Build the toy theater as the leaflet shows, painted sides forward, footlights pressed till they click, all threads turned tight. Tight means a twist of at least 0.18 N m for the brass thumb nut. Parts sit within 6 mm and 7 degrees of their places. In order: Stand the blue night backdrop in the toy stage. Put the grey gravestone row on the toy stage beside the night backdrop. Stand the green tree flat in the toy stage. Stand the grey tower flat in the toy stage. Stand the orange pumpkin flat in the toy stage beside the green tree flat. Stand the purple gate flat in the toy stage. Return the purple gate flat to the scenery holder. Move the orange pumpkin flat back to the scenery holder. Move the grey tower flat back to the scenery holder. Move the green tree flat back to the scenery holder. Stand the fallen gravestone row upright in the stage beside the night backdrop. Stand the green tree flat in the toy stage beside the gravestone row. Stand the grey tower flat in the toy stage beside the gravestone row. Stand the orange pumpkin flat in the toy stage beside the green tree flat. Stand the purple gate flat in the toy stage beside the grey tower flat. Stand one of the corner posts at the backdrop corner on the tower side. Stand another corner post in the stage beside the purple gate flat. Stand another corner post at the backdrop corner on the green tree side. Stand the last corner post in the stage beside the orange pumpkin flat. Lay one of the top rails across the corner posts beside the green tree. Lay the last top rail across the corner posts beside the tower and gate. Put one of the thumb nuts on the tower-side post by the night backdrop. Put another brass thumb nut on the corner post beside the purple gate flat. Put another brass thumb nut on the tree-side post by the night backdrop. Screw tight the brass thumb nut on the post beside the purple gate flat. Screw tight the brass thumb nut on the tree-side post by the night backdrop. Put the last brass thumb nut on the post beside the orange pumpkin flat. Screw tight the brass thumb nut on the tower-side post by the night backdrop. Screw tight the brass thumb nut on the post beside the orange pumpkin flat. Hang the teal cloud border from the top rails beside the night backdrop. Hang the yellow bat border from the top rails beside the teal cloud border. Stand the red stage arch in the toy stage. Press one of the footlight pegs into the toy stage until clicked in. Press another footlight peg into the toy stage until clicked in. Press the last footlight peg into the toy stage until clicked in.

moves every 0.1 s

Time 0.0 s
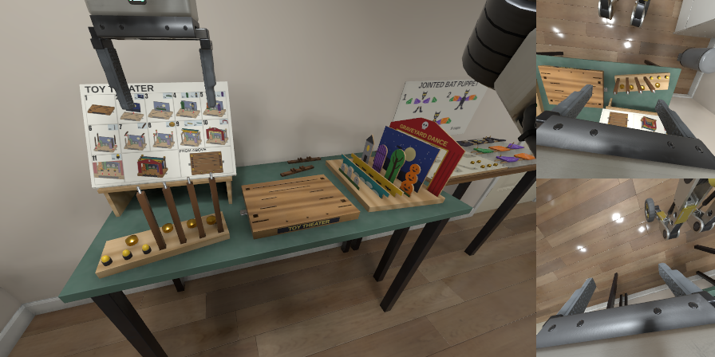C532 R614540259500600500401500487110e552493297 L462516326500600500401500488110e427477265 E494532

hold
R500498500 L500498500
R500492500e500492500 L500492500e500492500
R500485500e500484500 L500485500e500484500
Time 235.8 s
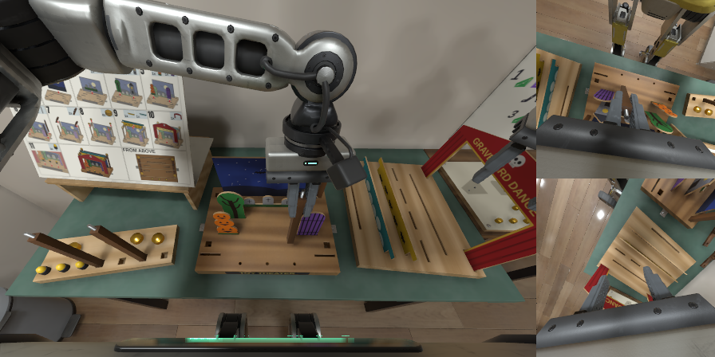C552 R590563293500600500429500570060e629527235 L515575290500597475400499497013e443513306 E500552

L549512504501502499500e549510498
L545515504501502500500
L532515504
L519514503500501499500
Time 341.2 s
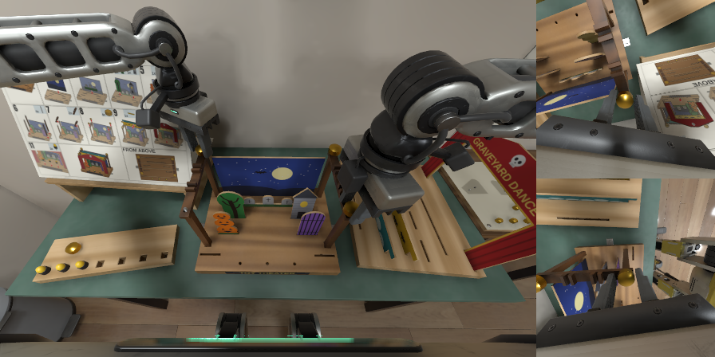C552 R535579293500600500518500402034e607525286 L461579330500600500413500549031e399520292 E500552

hold
hold
R501500500500489500500
R501500500500476500500
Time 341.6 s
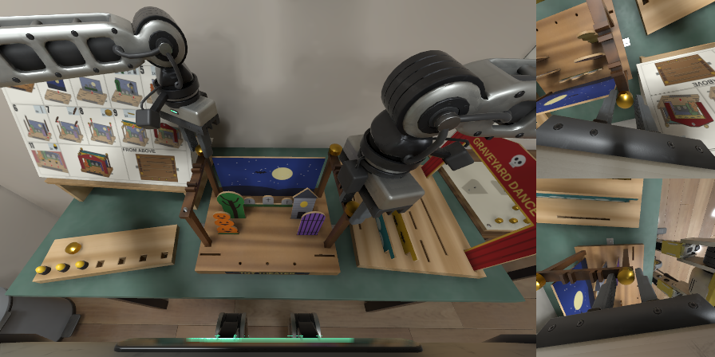C552 R536579293500600500524500403034e608525286 L461579330500600500413500549031e399520292 E500552

R500500500500464500500
R500500500500456500500
R500500500500460500500e500499500
R500500500500471500466
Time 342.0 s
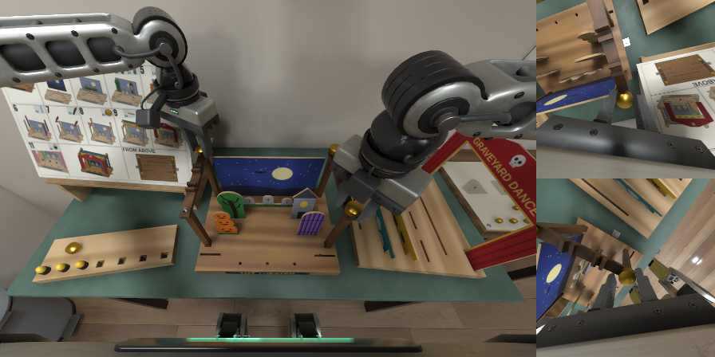C552 R536579293500600500572500431034e608526286 L461579330500600500413500549031e399520292 E500552

R500500500500492500500
R500501500500513500500
R500500501500529500500
R500500501500537500500
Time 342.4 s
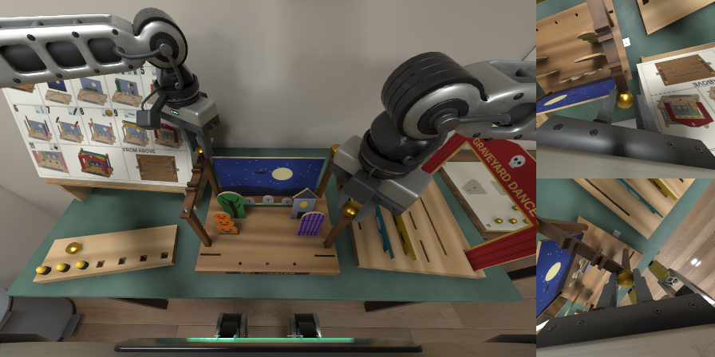C552 R536579293500600500565500424026e608526286 L461579330500600500413500549031e399520292 E500552

R500500500500535500500
R500500500500527500500e499498500
R500500500500516500500
hold
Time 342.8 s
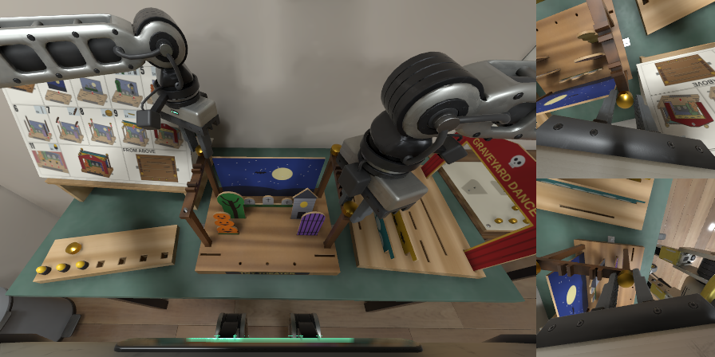C552 R536579293500600500532500405026e608526286 L461579330500600500413500549031e399520292 E500552

hold
R500500500500501500510
R500500500500501500508
hold
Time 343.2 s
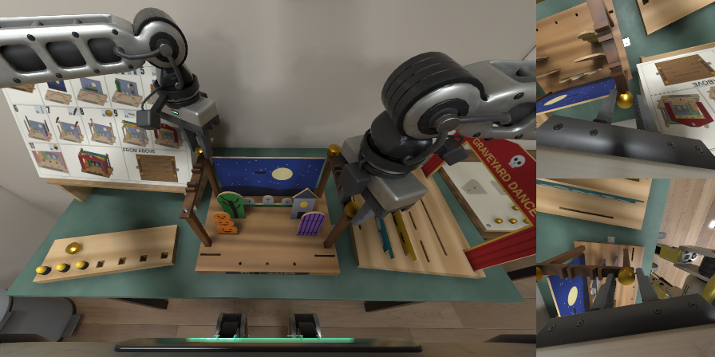C552 R536579293500600500530500405034e608526286 L461579330500600500413500549031e399520292 E500552

hold
hold
hold
R500490500 L500491500
R500479501500498500500 L497482499500497500500
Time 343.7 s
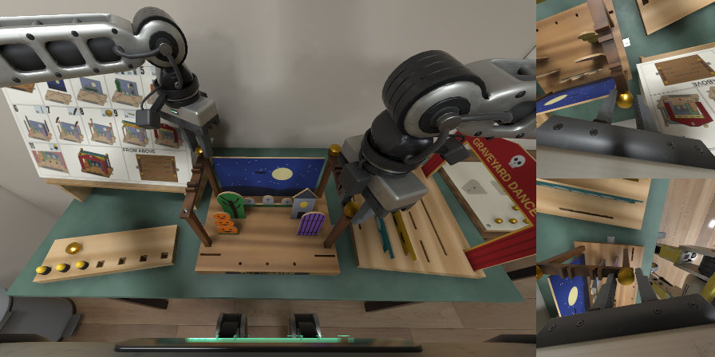C552 R536578293500600500530500405034e608525285 L461578330500600500413500549031e399519292 E500552

R500475503500490500500 L487479494500487500500
R500476505500481500500 L474483488500475500509
R500479507500473500500 L462492482500464500500
R499483508500468500500 L455502478500456500500
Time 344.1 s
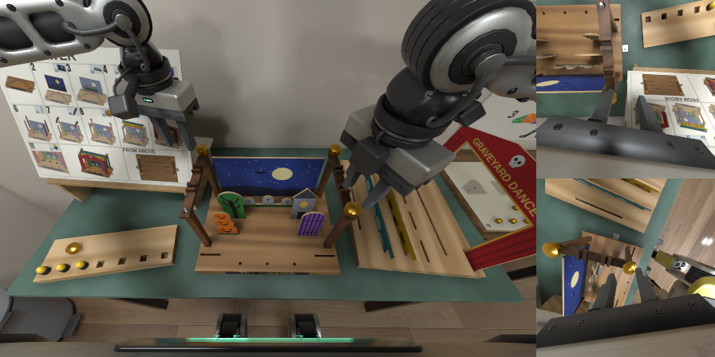C552 R536567295500600500553500415034e607521286 L451571325500600500401500517040e391517285 E500552

R499488509500466500500 L452509477500453500500
R500490509500465500504e497496502 L452513477500454500500
R500492509500465500500e499495501 L453516477500454500500
R500493509501465500500e497498502 L454518477499454500500
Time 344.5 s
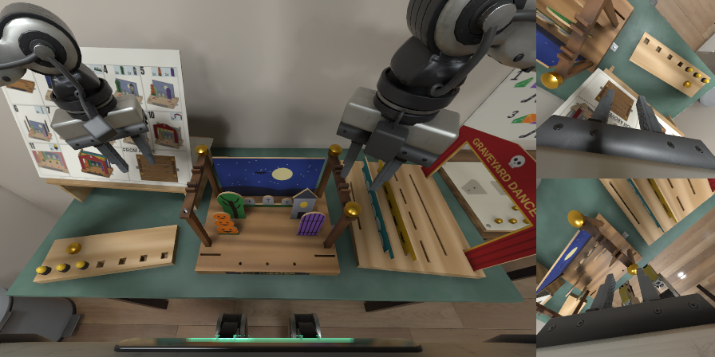C552 R536563299500600500588500452038e606519287 L430576315500600501413500450040e377521266 E500552

R500494509500465500500 L454520478499455500500
R501494509500466500500 L455521478500456500500
R500495508500466500500 L456522478500457500500
R500496509500465500500 L456524478500457500500
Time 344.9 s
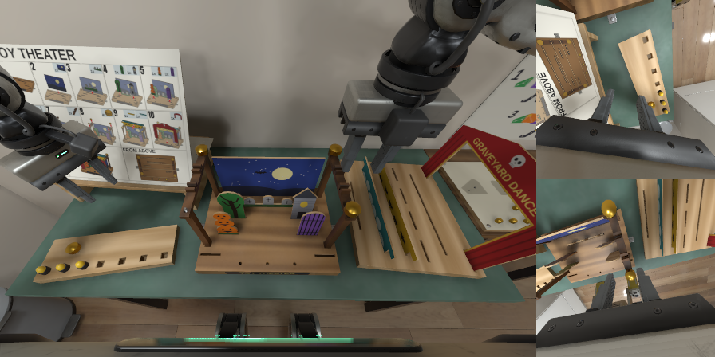C552 R536560303500600500600500502038e605520288 L411585305500600500463500407040e370527246 E500552

R500497509500465500500 L456526480500458500500
R500497509500465500500 L457527480500459500500
R500497509500465500500e498495501 L459529480500460500500
R500497509500465500500e500489499 L461531481500461501500
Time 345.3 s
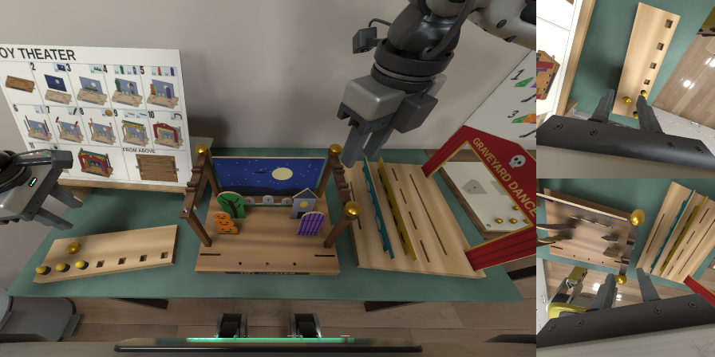C552 R536559307500600500586500552038e604520289 L392597296501600500524500403040e369529229 E500552

R500497509501466500500 L464534483500465501500e502504481
R500498509500466500500 L469535485500470500500
R500499509500465500500 L480529490500480500500
R501499509500465500500 L489521495500490500500
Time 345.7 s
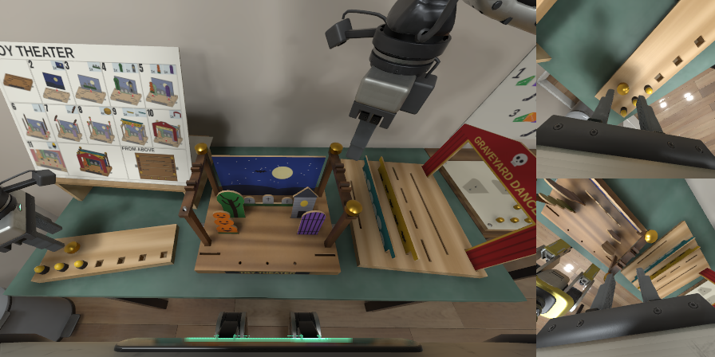C552 R536557311500600500549500587038e603519290 L379610290500600500563500422040e370529223 E500552

R501499509500465500500e499496501 L496513498500496500500
R500499509500465500500e501490499 L499507500e501501502
R500500509500465500500e500495500
R500501509500466500500e498502502
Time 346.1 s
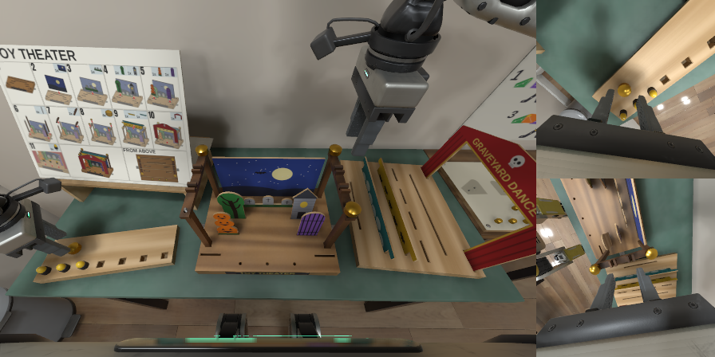C552 R536557315500600500499500600038e602518290 L378615290500600500566500425040e370530224 E500552

R500500509500466500500e497503503
R500500509500465500500e497503503
R500502509500465500500e497504503
R500502509500465500500e499505502
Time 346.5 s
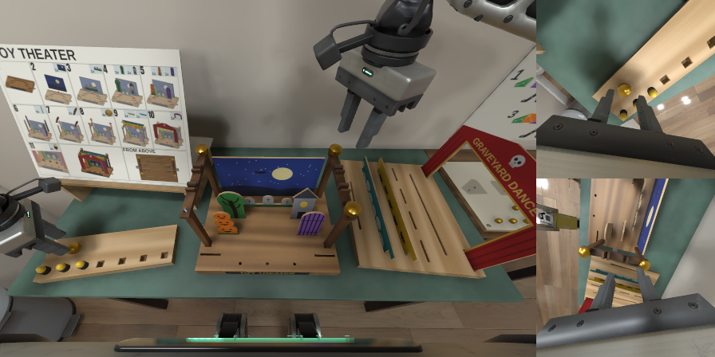C552 R536558318500600500450500587038e601520291 L378615290500600500566500425040e369530224 E500552

R500502508500465500500e498503502
R500502509500465500500e498496501
R500503509500465500500e499493500
R500504509500466500500e498496501
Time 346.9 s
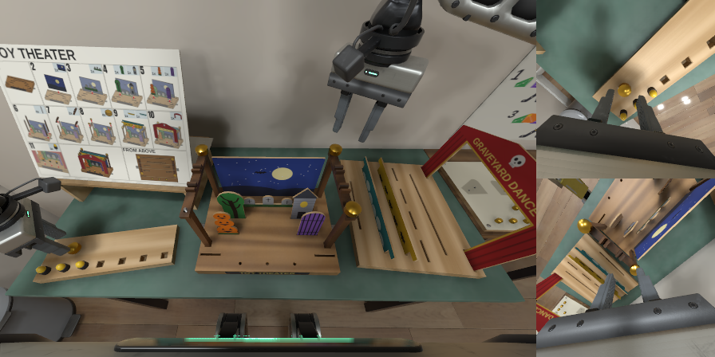C552 R536559322500600500413500550038e600519292 L378615290500600500566500425040e369530224 E500552

R500505509500466500500e498503502
R500506509500465500500
R500507509500465500500
R500508509500465500500
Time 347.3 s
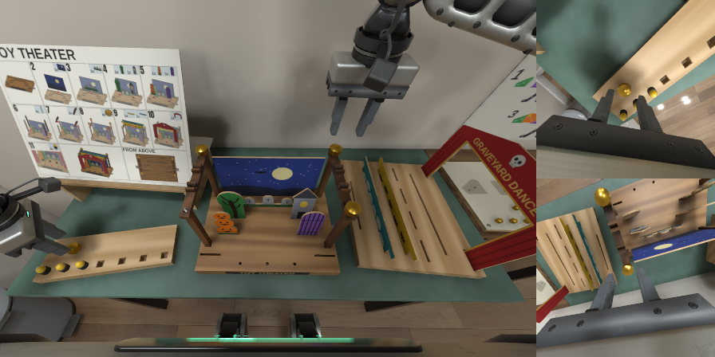C552 R536561326500600500400500501038e598521293 L378615290500600500566500425040e369530224 E500552

R500511508500466500500
R500514508500468500500
R500515507500475500500
R500515504500482500500
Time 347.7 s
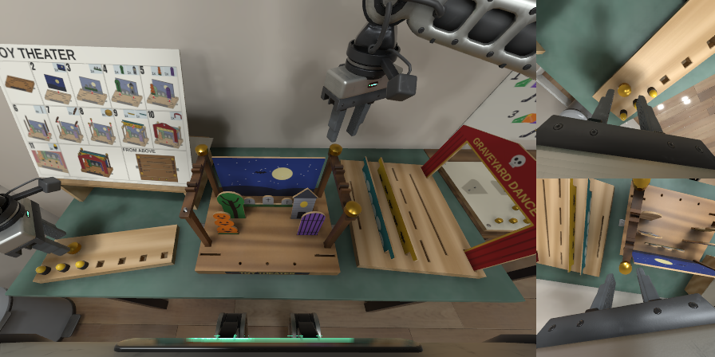C552 R536567329500600500410500457038e598524294 L378614290500600500566500425040e369530224 E500552

R500512502500490500500
R501508501
hold
R500501500
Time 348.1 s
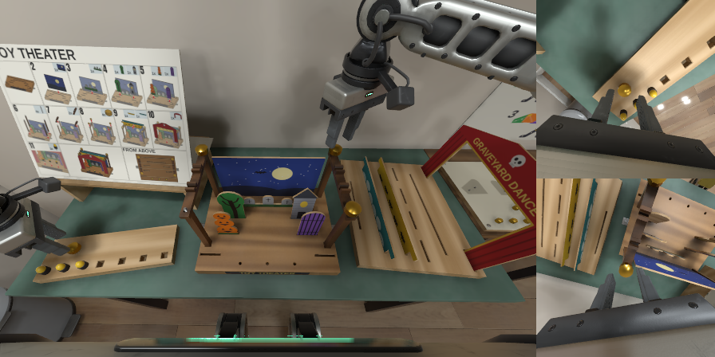C552 R536570330500600500414500449038e598526294 L378614290500600500566500425040e369530224 E500552

hold
hold
hold
L500507500
L499513500
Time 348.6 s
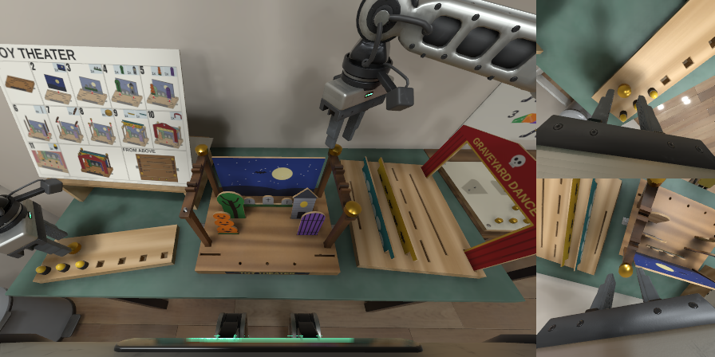C552 R536570330500600500414500449038e598526294 L378617290500600500566500425040e369530225 E500552

L499517501
L499518501
L499515501
L499510501
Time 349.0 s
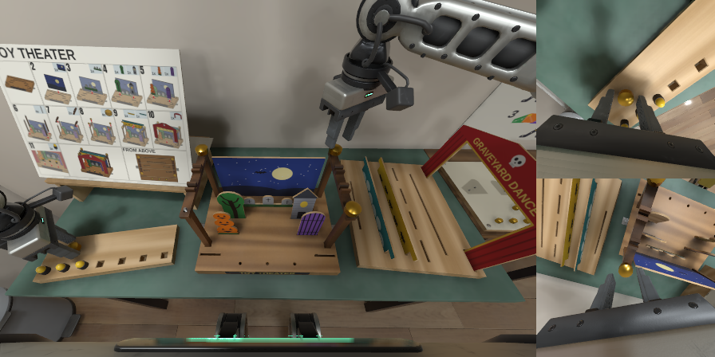C552 R536570330500600500414500449038e598526294 L378623290500600500566500425040e369530229 E500552

L500505500
L500502500
hold
L500500500500500500460
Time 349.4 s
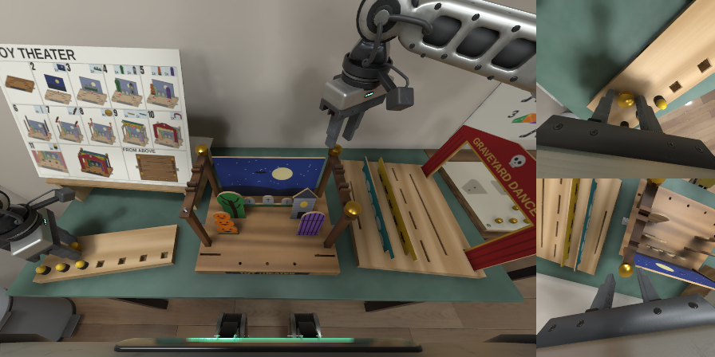C552 R536570330500600500414500449038e598526294 L378624290500600500566500425038e369530230 E500552

hold
hold
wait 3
L500490500
L501479500500499500500
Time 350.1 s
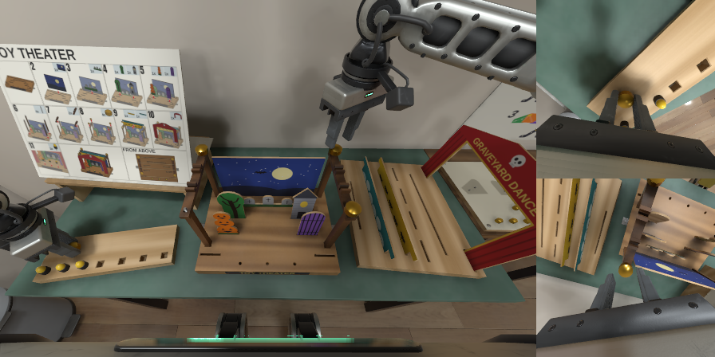C552 R536570330500600500414500449038e598526294 L378623290500600500566500425026e369530229 E500552

L509470500500492500500
L520466500500484500500
L531465501500476500500
L540465502500469500500
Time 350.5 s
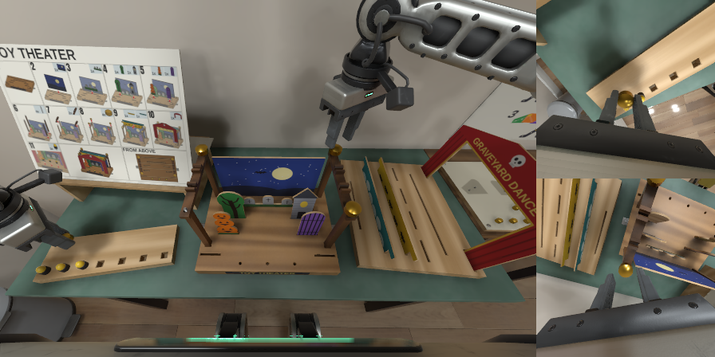C552 R536570330500600500414500449038e598526294 L386609290500600501581500441026e370529224 E500552

L544467502499465500500
L546468502499464499500
L547470502500463499500
L548472501500461500500
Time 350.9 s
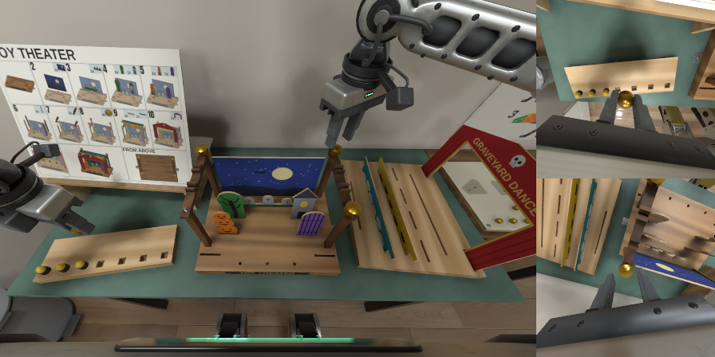C552 R536570330500600500414500449038e598526294 L405595291500600500599500489026e369529229 E500552

L549473501500460500500
L549474502500460499500
Re500500499 L550475502500460499500e507488546
L550476502499460499500e512483551
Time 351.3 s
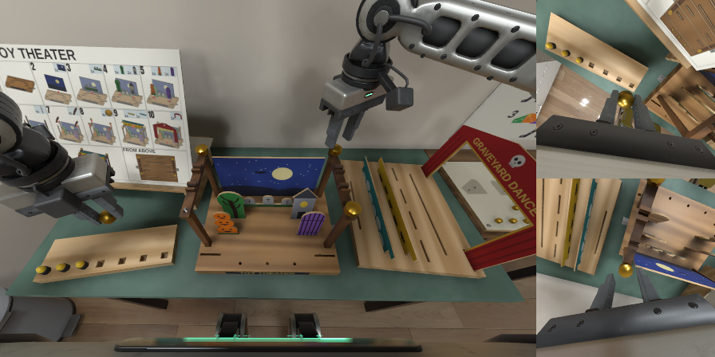C552 R536571330500600500414500449038e598526294 L427584292500600501589500546026e370526247 E500552

Re501498499 L551478502499459500500
L551480502500458500500
L552483501500458499500
L549488501500460499500
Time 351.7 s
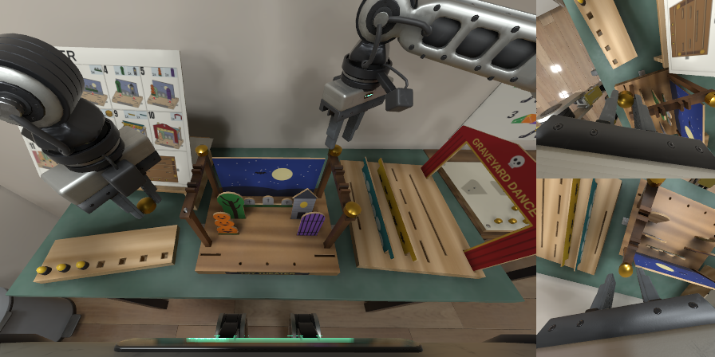C552 R536571330500600500414500449038e598526294 L448575293499600500547500588026e380517271 E500552

L538496502500469499500
L525503501500479499500
L512506500500489499500
L504505500
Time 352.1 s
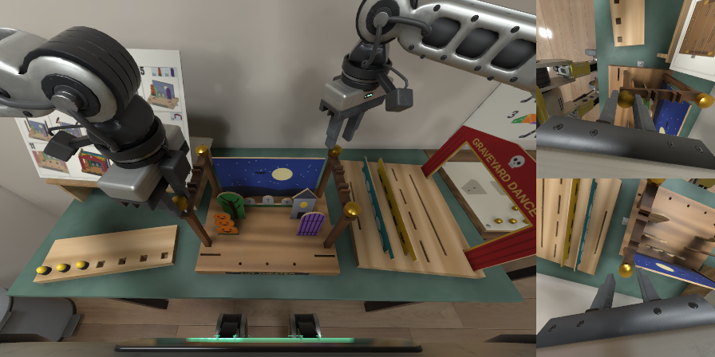C552 R536571330500600500414500449038e598526294 L460575293500600500515500599026e389515282 E500552

L501503501500499500500
hold
hold
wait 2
L500501500
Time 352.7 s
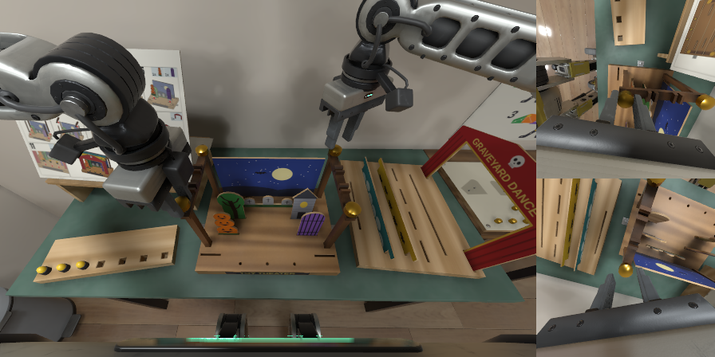C552 R536571330500600500414500449038e598526294 L461576293500600500514500599026e390515283 E500552

L500504500
L501505500
L501505500
L500505500
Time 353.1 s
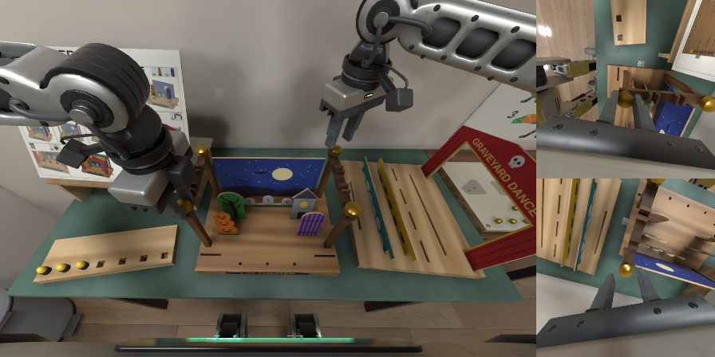C552 R536571330500600500414500449038e598526294 L461578293500600500514500599026e390516283 E500552

L500504500
L500500500
hold
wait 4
R500508500
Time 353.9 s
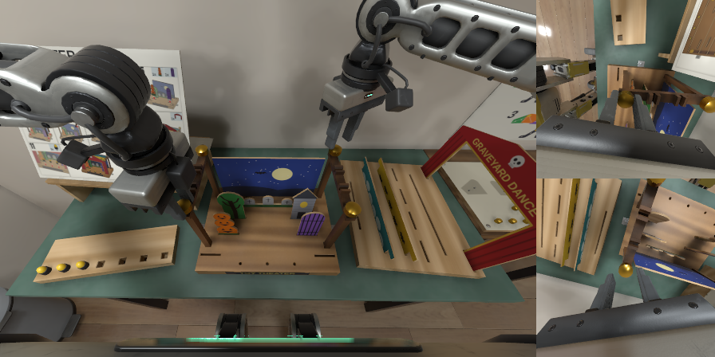C552 R536571330500600500414500449038e598526294 L461578293500600500514500599026e390516283 E500552

R500516500
R500519500
R500515500500500500479
R499509500
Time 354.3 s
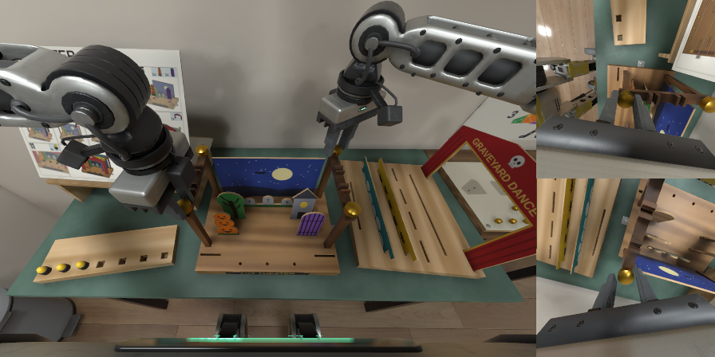C552 R536577330500600500414500449026e598529294 L461578293500600500514500599026e390516283 E500552

hold
hold
R501504500499502500500 L500500501500502500500
R501504500500513500500 L500500501500513500500
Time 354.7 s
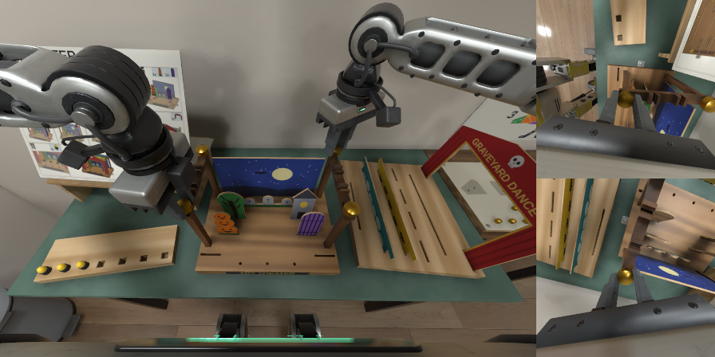C552 R536577330500600500413500450026e598529294 L461578293500600500515500599026e390516283 E500552

R500504500500526500500 L500500501500526500500
R500504500500540500500 L500500501500540500500
R500504500500551500500 L500500501500551500500
R500504500500556500500 L500500501500555500500e500501500
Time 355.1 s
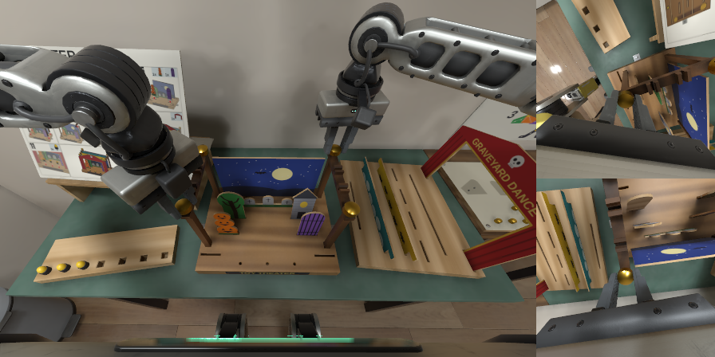C552 R536577330500600501400500502026e598529294 L461578294500600500565500576026e390518283 E500552

R500504500500557500500 L500500500500556500500
R500505500500557500500 L500500500500557500500
R500505500500557500500e501500499 L500500500500557500500e500501500
R500505500500558500500e500499500 L500500500500556500500
